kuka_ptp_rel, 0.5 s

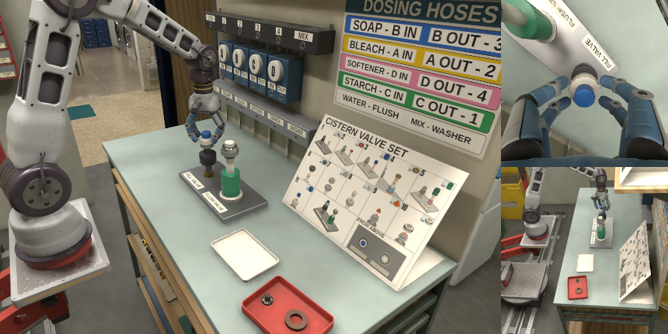R joints -11 17 107 0 56 -126, 776 96 168, 0 0 -100, -73 68 0, 45, tips 19 -30 146, 18 31 146, -18 31 146, -18 -31 146. Torso joints 386. Camera 350 -830 621, 47 73 -49, 84 -54 0

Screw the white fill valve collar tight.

PTP_REL {A1 -0.01, A2 0.07, A3 -0.07, A4 0.02, A5 0.09, A6 -33.76}
GRIP(29.6)
SET_thumb({thumb_x 0.0, thumb_y 7.1, thumb_z 0.0})
SET_index({index_x 0.0, index_y -4.1, index_z 0.0})
SET_middle({middle_x 0.0, middle_y -4.1, middle_z 0.0})
SET_ring({ring_x 0.0, ring_y 4.1, ring_z 0.0})
